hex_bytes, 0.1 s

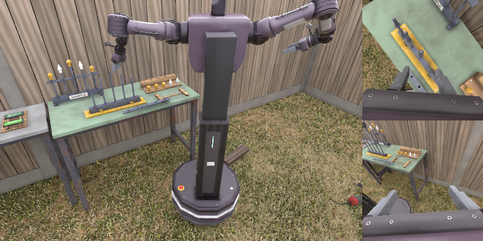R 671 431 1441, -74 49 46, 53 0 85, 110. L -424 546 1403, -35 93 9, 21 -1 98, 55. Base. Camera 1615, 0 56 83, 100 0 0

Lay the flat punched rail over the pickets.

8008008008008008000006BE80E81282F7B7759815800800800
